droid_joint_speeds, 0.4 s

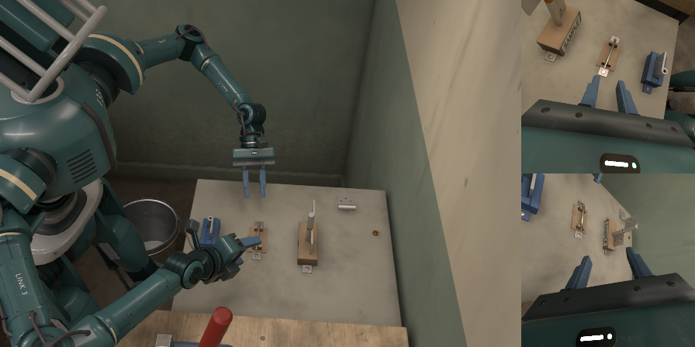R joints 74 48 -97 114 -122 21 -57, 471 -27 148, 39 75 -53, 49 32 81, 62. L joints 38 70 -60 110 -81 43 -48, 423 211 74, 24 -65 -72, -94 -35 0, 30. Torso joints 464. Base. Camera 684 -744 1170, -17 67 -72, 96 27 2

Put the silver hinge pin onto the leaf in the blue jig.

[0.01, 0.00, 0.00, 0.01, 0.01, 0.00, 0.00, 0.43, 0.15, -0.04, -0.09, -0.20, 0.09, 0.03, -0.07, 0.72, -0.003, 0.000, 0.000, 0.000]
